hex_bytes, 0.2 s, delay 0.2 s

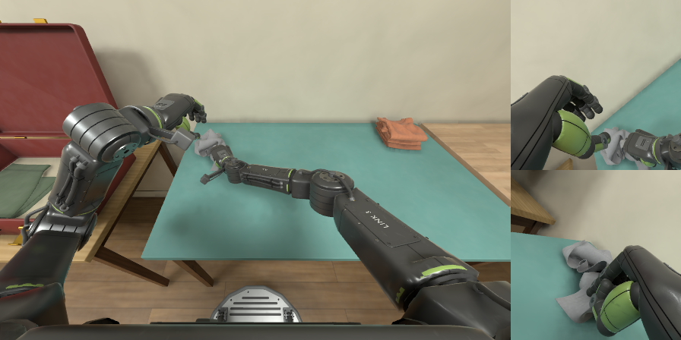R -170 532 534, -26 84 47, -41 -54 73, 0, tips 21 44 80, 17 48 125, 6 43 75, -10 41 66, -22 39 60. L -148 256 381, 13 85 51, -21 53 -82, 29, tips 15 -25 125, 21 -69 125, 4 -69 125, -12 -69 121, -28 -71 109. Base. Head 0 48. Camera 1364, 0 74 67, 100 0 0

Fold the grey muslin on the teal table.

8037E8813800800800FFF800800800800800800800800800800800800800800800800800800800800800B3C800800800800800800800800800800800800800800800800800800800800
